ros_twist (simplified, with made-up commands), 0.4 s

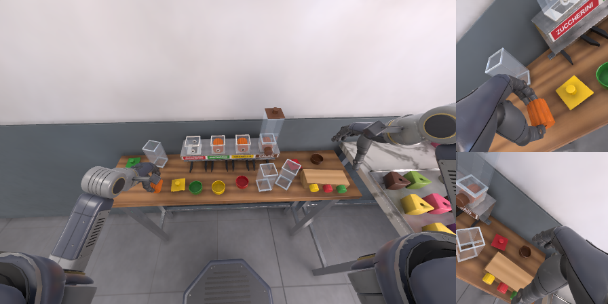R 420 -387 1045, 0 0 -100, 100 0 0, 96, tips 15 -12 123, 21 106 124, 4 106 125, -13 107 122, -28 104 102. L 436 273 873, 1 0 -100, -100 1 -1, 41, tips 15 -18 124, 23 -74 125, 6 -74 125, -10 -40 62, -21 -40 56. Base. Camera 110 -4 1419, 65 -3 -76, -4 -100 0

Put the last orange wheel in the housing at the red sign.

right_twist: {linear: {x: 0.000, y: 0.000, z: 0.000}, angular: {x: 0.00, y: 0.00, z: 0.00}}
right_gripper: {position: 0.096}
right_thumb: {thumb_x: 0.000, thumb_y: 0.000, thumb_z: 0.000}
right_index: {index_x: 0.000, index_y: 0.000, index_z: 0.000}
right_middle: {middle_x: 0.000, middle_y: 0.000, middle_z: 0.000}
right_ring: {ring_x: 0.000, ring_y: 0.000, ring_z: 0.000}
right_little: {little_x: 0.000, little_y: 0.000, little_z: 0.000}
left_twist: {linear: {x: 0.091, y: -0.102, z: 0.172}, angular: {x: 0.00, y: -0.13, z: 0.00}}
left_gripper: {position: 0.026}
left_thumb: {thumb_x: 0.000, thumb_y: 0.000, thumb_z: 0.000}
left_index: {index_x: 0.000, index_y: 0.000, index_z: 0.000}
left_middle: {middle_x: 0.000, middle_y: 0.000, middle_z: 0.000}
left_ring: {ring_x: 0.000, ring_y: -0.002, ring_z: -0.008}
left_little: {little_x: -0.002, little_y: -0.001, little_z: -0.007}
cmd_vel: {linear: {x: 0.000, y: 0.000}, angular: {z: 0.000}}
